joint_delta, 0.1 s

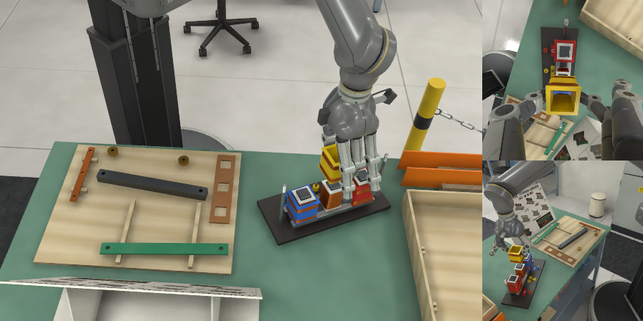R joints -3 53 -15 71 -4 68 -8, 735 -65 1007, -1 0 -100, 91 -42 -1, 49, tips 0 -37 175, 30 102 174, 0 35 178, -30 96 176. Torso joints 880. Base. Camera 1080 -723 1795, -46 48 -75, 72 70 1

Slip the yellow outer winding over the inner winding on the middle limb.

R501523506500516465513485t500529490i500506496m500455481r500500500 B500500500
